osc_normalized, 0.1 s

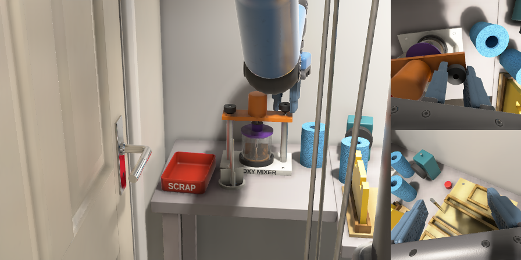R 581 -234 196, 60 49 -63, 63 -78 -1, 94. L 620 169 150, 0 0 -100, -29 -96 0, 27. Base. Camera -775 181 666, 91 13 -38, 13 -99 -1

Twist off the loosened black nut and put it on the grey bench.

[0.000, 0.000, 0.000, 0.000, 0.000, 0.000, -1.00, -0.005, -0.004, 0.033, 0.000, 0.000, -0.020, 1.00, 0.000, 0.000, 0.000]
